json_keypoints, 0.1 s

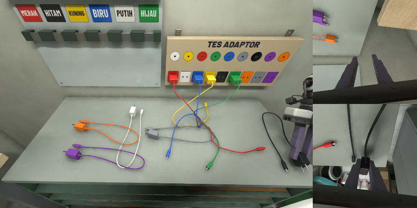R 223 -570 40, -53 31 -79, -50 -86 0, 23. L 484 369 214, 70 2 -71, -3 100 0, 40. Base. Head -16 43. Camera 150 -23 501, 70 -20 -68, -28 -96 0
{"right": {"points": [286.1, -606.9, 134.5, 233.6, -551.3, 39.6, 212.0, -588.2, 39.5]}, "left": {"points": [400.1, 366.6, 299.2, 483.4, 399.7, 213.9, 485.5, 339.3, 213.9]}, "base": [0.0, 0.0, 0.000], "head": [-0.279, 0.752]}

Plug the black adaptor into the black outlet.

{"right": {"points": [287.2, -597.7, 172.2, 235.6, -547.5, 75.6, 223.5, -563.7, 75.8]}, "left": {"points": [400.0, 366.6, 299.2, 483.3, 399.7, 213.9, 485.4, 339.3, 213.9]}, "head": [-0.277, 0.750]}
